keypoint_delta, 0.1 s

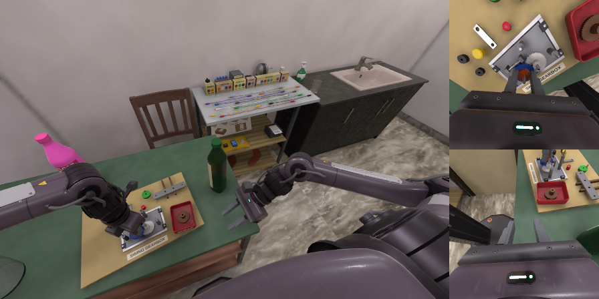R 14 574 216, -70 64 -30, -39 0 92, 40. L -300 608 196, 0 100 0, 96 0 -29, 25. Base. Camera 665, 0 73 68, 100 0 0

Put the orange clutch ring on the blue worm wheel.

R500500500 L500501500512499497489499504 B500500500
